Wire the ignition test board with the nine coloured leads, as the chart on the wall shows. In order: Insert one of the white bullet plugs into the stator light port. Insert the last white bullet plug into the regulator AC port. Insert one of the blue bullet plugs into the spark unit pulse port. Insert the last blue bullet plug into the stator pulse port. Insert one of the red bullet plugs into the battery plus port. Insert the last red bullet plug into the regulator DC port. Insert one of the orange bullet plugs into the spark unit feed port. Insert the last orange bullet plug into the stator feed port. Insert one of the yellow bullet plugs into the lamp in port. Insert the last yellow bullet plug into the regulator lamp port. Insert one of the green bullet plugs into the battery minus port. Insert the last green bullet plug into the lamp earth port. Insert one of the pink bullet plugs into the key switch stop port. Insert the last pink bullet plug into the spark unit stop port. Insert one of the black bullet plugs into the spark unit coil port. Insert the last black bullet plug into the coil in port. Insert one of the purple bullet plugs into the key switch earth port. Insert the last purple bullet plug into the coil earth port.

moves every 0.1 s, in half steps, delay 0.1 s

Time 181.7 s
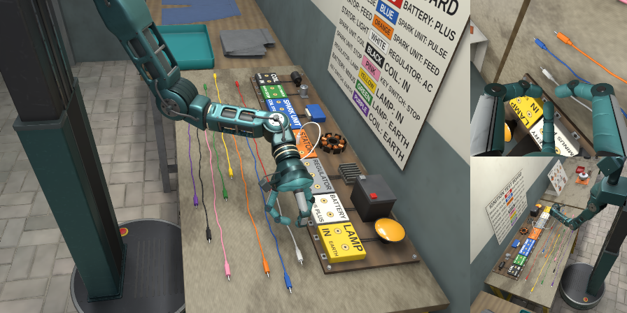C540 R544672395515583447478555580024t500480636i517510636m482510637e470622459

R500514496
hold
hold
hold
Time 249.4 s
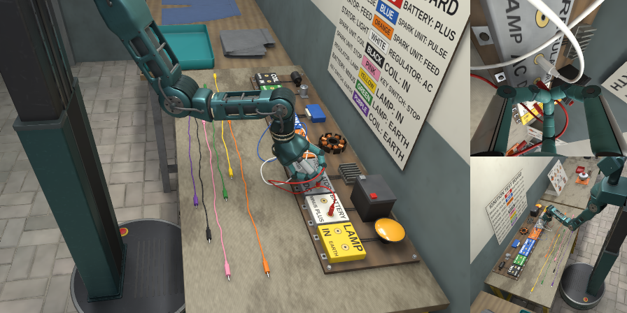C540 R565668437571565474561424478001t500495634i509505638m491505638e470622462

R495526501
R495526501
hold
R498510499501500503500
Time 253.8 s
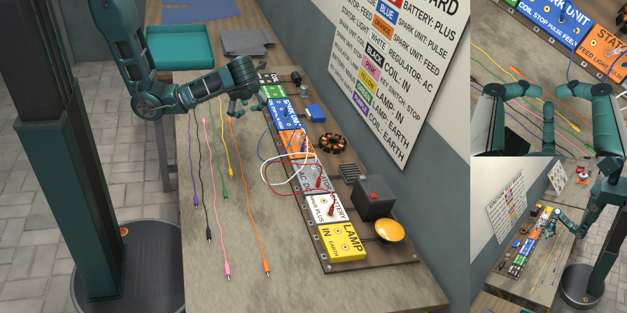C540 R514655500513593533527529408024t500480636i517510636m483510636e450629469

R461534556522492531500
R461546556524496530500
R463558553526506527500
R473566542521512519500
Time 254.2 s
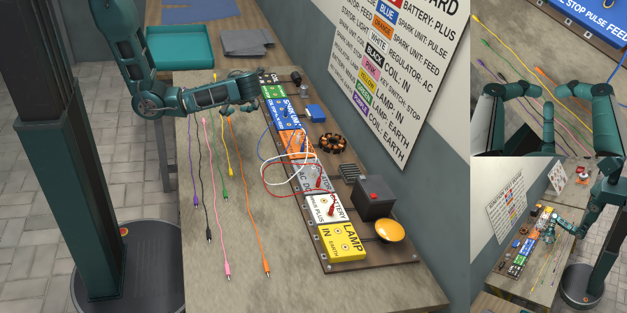C540 R506663512493587549521549415024t500480636i517510636m483510636e448630470

R481568533515510511500
R491552520509506505500
R497526510
R501506503500502500500
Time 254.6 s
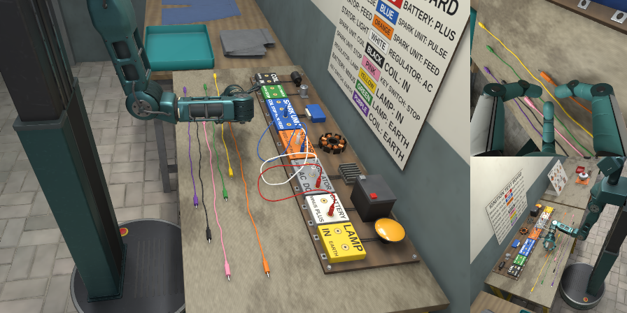C540 R503674517491583555513556418024t500480636i517510636m483510636e445630470

hold
hold
hold
hold
hold
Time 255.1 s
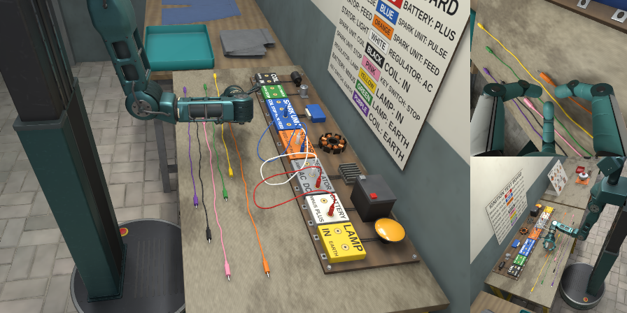C540 R503674517491583555513556418024t500480636i517510636m483510636e445630470

R499514511
R498528524
R494538531500502500500
R496540528
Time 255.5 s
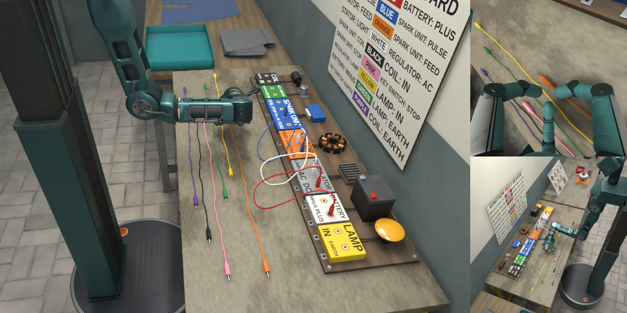C540 R503678521491583555513556418024t500480636i517510636m483510636e445630471

R496536519
R499528511
R500516504
hold
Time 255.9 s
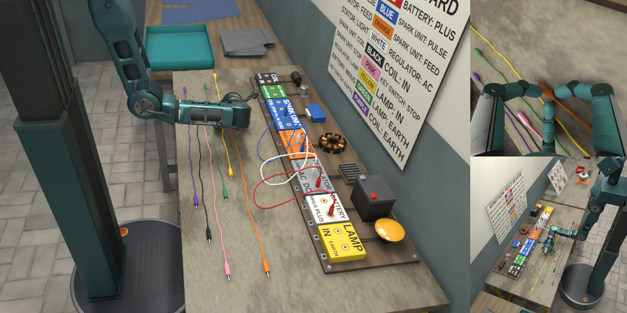C540 R502684523492583555512556418023t500480636i517510636m483510636e446630471

Rt500505500i496498501m503498501
hold
hold
Rt500504500i496497500m504498500
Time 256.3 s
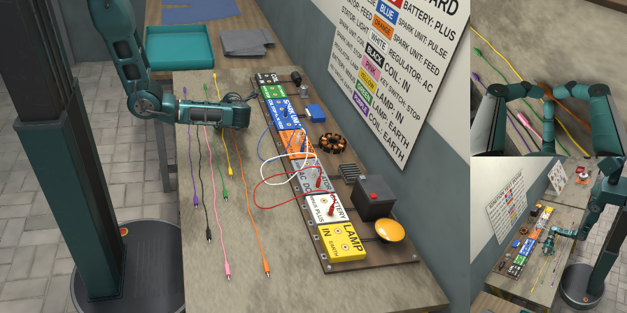C540 R502684523492583555512556418016t500484636i514508637m485508636e446630471

Rt500504500i495497500m504498500
Rt500504500m504498500
Rt500502500i495497500m504498501
Rt500499500i500500499m504498500
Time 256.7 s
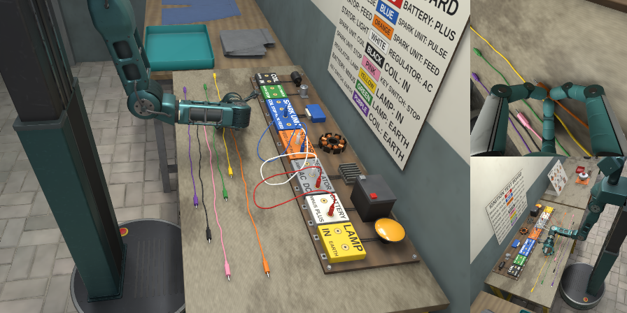C540 R503684523492583555512556418008t500488636i510506637m489506637e446630471

Rt500502498i495497496m504498497
Rt500504498i494497496m505497496
R499500502i493496496
R499492502t500504499i493496495m506497496
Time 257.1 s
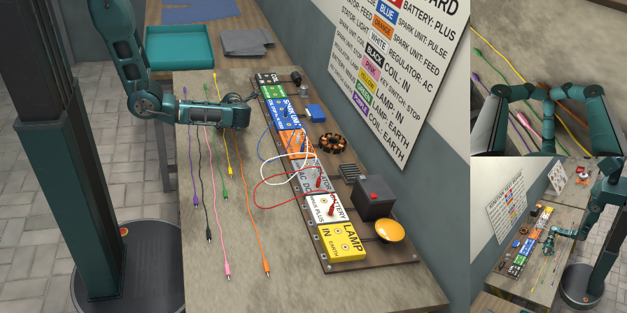C540 R502684523492583555512556418006t500489635i510506637m489506637e445630471

R499482502t500503499i492496494m506496495
R500474500t500503498i492495493m507496494
R500470500t500503498i491495493m508495494
R500466500t500503498m509495493
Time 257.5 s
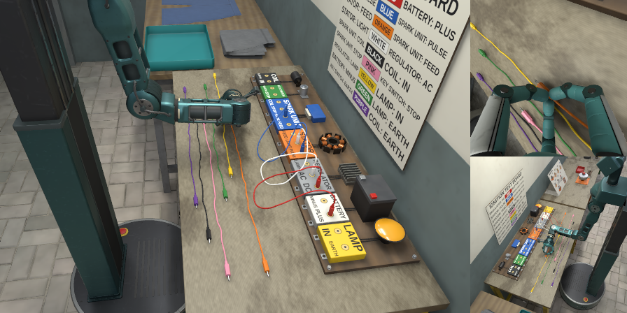C540 R503679523492583555512556418003t500493633i508505637m490506636e444630471

R500474500t500503499i490494492m509495493
R500486500i489494492m510494493
Ri489493491m511494492
Rt500504498i488493490
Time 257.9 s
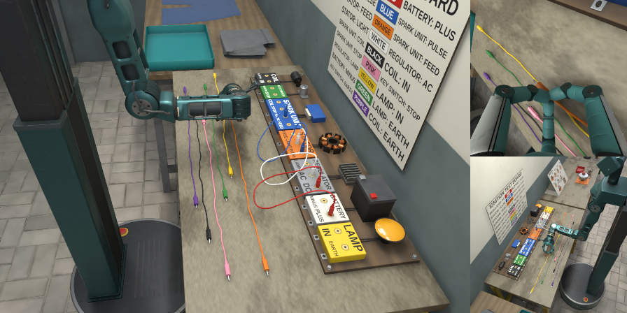C540 R502676523492583555512556418002t500493633i508505637m490506636e444630471

Ri487492490m512493491
R503490499498498496500i487492489m513493490
R505472499494492490500t500504497
R510456499490486485500t500505497i486492489
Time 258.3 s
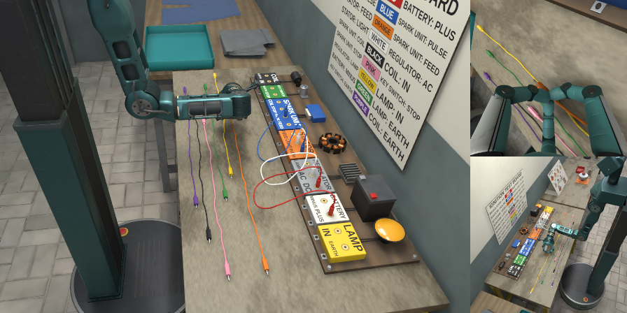C540 R503673523493584553516554417002t500494633i509505637m490506637e444630471

R515452497486480480500
R520454498482478478500
R523458497482476478500
R524462495482474478500
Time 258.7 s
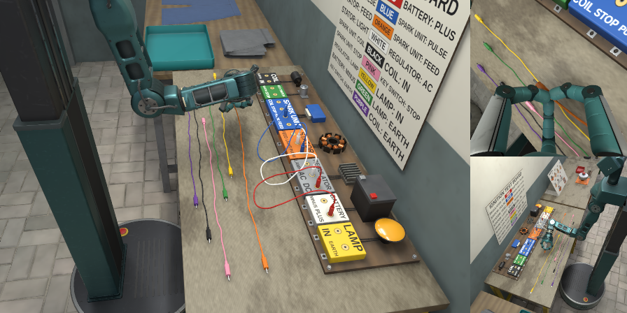C540 R507664522499590543535541416002t500494633i508505637m490506637e449630473

R526464494483476477500
R527464493483480474500
R526466494483484469500
R528468495484486468500
